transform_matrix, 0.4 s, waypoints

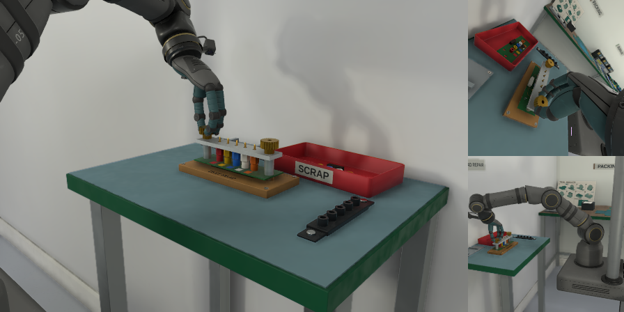R 492 147 72, 0 0 -100, -26 -97 0, 18, tips 12 24 104, 20 55 105, 5 55 105. Base. Camera 39 -319 206, 72 64 -27, 67 -74 0
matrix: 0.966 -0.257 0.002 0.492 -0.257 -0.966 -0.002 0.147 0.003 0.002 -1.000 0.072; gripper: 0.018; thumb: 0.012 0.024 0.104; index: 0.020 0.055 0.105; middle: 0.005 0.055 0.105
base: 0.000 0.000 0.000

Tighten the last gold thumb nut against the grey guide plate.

matrix: 0.977 -0.212 -0.007 0.492 -0.212 -0.977 -0.004 0.147 -0.006 0.006 -1.000 0.074; gripper: 0.003; thumb: 0.014 0.031 0.102; index: 0.020 0.050 0.104; middle: 0.005 0.052 0.103
